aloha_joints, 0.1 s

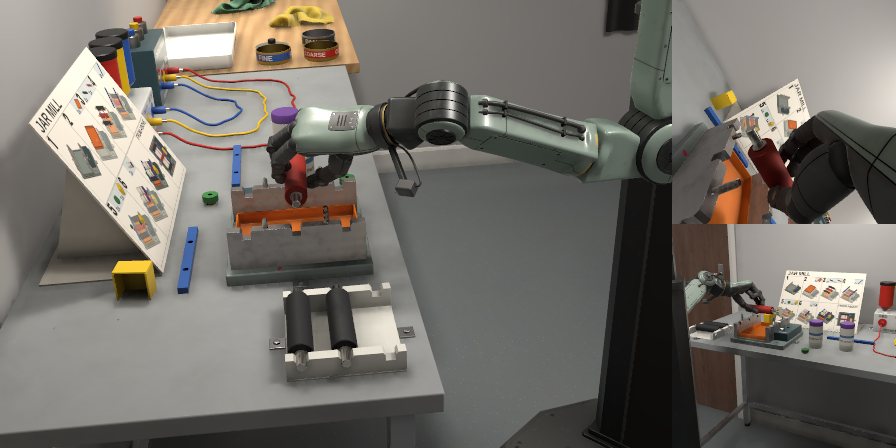R joints 33 -5 117 -45 -55 11, 433 -397 140, -10 -67 -74, 67 -59 44, 25, tips 20 35 148, 31 81 150, 7 79 149, -14 52 67. Torso joints 667. Base. Camera 1210 492 646, -62 -65 -45, -70 71 -5
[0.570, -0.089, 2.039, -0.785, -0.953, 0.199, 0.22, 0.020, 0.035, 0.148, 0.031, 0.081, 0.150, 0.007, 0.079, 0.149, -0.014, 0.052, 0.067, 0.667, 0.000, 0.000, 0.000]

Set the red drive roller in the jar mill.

[0.645, -0.120, 1.998, -0.714, -0.810, 0.214, 0.09, 0.024, 0.075, 0.130, 0.028, 0.057, 0.142, 0.007, 0.060, 0.140, -0.014, 0.052, 0.068, 0.667, 0.000, 0.000, 0.000]
